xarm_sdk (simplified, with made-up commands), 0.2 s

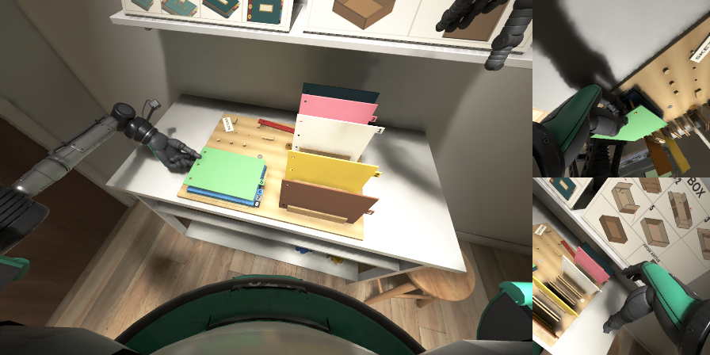R 413 -268 412, 0 0 -100, 100 0 0, 96, tips 15 -12 123, 21 106 124, 4 106 125, -13 107 122, -28 104 102. L 484 226 58, -25 -96 -10, -1 -10 99, 0, tips 15 -41 123, 24 -52 125, 6 -53 125, -10 -43 56, -22 -42 51. Base. Head 1 52. Camera 103 2 525, 55 1 -83, 2 -100 0
right.set_servo_cartesian([412.7, -268.3, 412.5, -179.9, 0.0, 90.0])
right.set_gripper_position(850)
right.move_thumb(15.0, -12.0, 123.1)
right.move_index(21.1, 105.6, 124.2)
right.move_middle(4.0, 106.3, 125.3)
right.move_ring(-12.5, 106.7, 121.6)
right.move_little(-28.1, 104.4, 102.2)
left.set_servo_cartesian([484.3, 225.7, 57.9, 95.9, 1.0, -14.5])
left.set_gripper_position(0)
left.move_thumb(14.9, -40.8, 123.0)
left.move_index(23.6, -52.1, 125.0)
left.move_middle(6.0, -52.6, 124.8)
left.move_ring(-10.0, -43.2, 55.8)
left.move_little(-21.9, -42.2, 50.8)
base.move(0.0, 0.0, 0.0)
head.move(1.4, 52.4)

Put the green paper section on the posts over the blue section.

right.set_servo_cartesian([412.6, -268.4, 412.5, -179.9, 0.0, 90.0])
left.set_servo_cartesian([484.5, 225.8, 56.7, 98.9, 1.4, -14.4])
left.move_thumb(22.9, -85.4, 92.0)
left.move_index(16.7, -26.8, 110.2)
left.move_middle(3.8, -28.1, 108.4)
left.move_ring(-10.1, -43.4, 55.7)
left.move_little(-21.4, -41.7, 51.1)
base.move(-0.1, 0.0, 0.0)
